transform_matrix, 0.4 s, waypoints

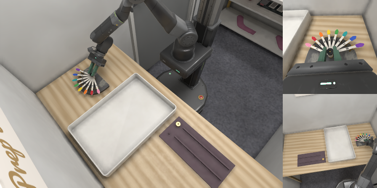R 634 -285 906, 80 12 -59, 15 -99 0, 21. Base. Camera 834 492 1864, -29 -39 -87, -73 68 -7
matrix: 0.586 0.152 0.796 0.634 0.091 -0.988 0.122 -0.285 0.805 0.000 -0.593 0.906; gripper: 0.021
base: 0.000 0.000 0.000

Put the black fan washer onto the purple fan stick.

matrix: 0.586 0.152 0.796 0.634 0.090 -0.988 0.123 -0.285 0.806 -0.001 -0.593 0.895; gripper: 0.000
